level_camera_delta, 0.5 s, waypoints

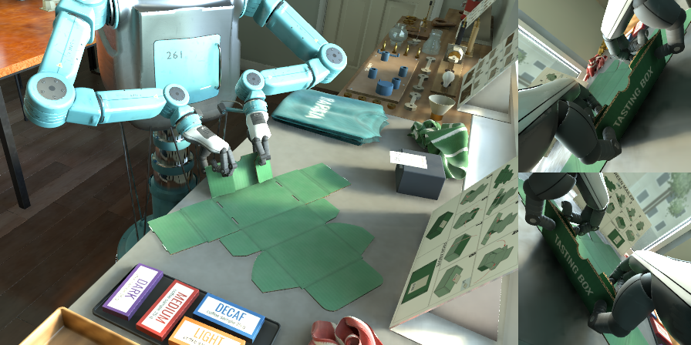R -49 641 927, 18 95 -25, 80 -29 -52, 11, tips 17 28 106, 18 63 108, 6 44 74. L 55 640 1001, 17 95 -26, -22 29 93, 10, tips 17 -28 106, 18 -63 108, 6 -44 74. Base. Camera 688, 4 55 83, 100 -8 0

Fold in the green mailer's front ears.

R501501505500497501494t500504499i500496499m500500495 L495501501500502499493t500495499i501505499m500500495 B500500500
